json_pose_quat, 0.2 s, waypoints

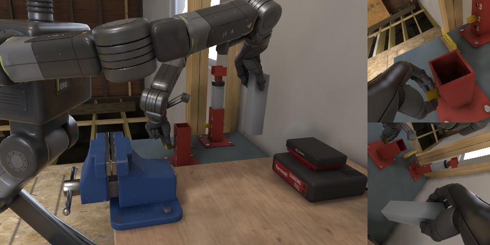R 610 29 341, 44 21 -87, -51 86 -4, 36, tips 15 31 124, 21 82 125, 4 81 125, -12 79 122, -27 78 109. L 335 175 87, 25 9 -96, 43 -90 3, 17, tips 15 -30 124, 23 -61 125, 7 -62 125, -10 -43 56, -22 -42 51. Base. Camera 534 -783 501, -14 94 -32, 99 15 2
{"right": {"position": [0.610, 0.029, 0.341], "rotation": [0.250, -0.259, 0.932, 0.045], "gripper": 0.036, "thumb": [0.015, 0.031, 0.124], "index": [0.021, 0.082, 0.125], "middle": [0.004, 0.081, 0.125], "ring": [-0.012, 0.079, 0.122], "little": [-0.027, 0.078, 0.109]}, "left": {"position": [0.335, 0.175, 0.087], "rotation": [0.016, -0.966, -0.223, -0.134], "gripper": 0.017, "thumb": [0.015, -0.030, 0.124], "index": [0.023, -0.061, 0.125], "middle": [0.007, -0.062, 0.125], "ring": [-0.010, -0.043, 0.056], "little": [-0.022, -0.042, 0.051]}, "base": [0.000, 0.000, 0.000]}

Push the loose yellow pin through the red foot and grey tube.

{"right": {"position": [0.610, 0.029, 0.343], "rotation": [0.250, -0.259, 0.932, 0.046], "gripper": 0.021, "thumb": [0.013, 0.059, 0.112], "index": [0.021, 0.066, 0.123], "middle": [0.004, 0.071, 0.123], "ring": [-0.012, 0.073, 0.121]}, "left": {"position": [0.340, 0.177, 0.088], "gripper": 0.002, "thumb": [0.017, -0.050, 0.118], "index": [0.022, -0.051, 0.121], "middle": [0.006, -0.053, 0.121]}}
